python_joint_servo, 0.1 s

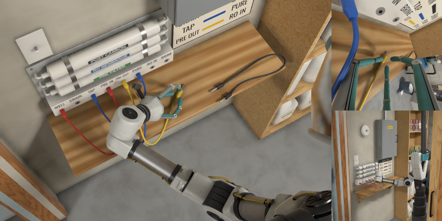R joints 28 -11 -28 71 -52 -103 149, 624 -196 816, 28 -76 -59, -70 -58 41, 26, tips 0 -19 200, 17 10 200, -17 10 200. Torso joints 354. Base. Camera 60 162 2092, 37 -21 -90, -49 -87 0
arm.servo_j([0.480, -0.185, -0.491, 1.238, -0.904, -1.790, 2.593])
arm.gripper.move(0.026)
arm.move_thumb(0.000, -0.019, 0.200)
arm.move_index(0.017, 0.010, 0.200)
arm.move_middle(-0.017, 0.010, 0.200)
torso.move(0.354)
base.move(0.000, 0.000, 0.000)

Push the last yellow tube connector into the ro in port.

arm.servo_j([0.476, -0.180, -0.491, 1.246, -0.900, -1.782, 2.586])
arm.gripper.move(0.025)
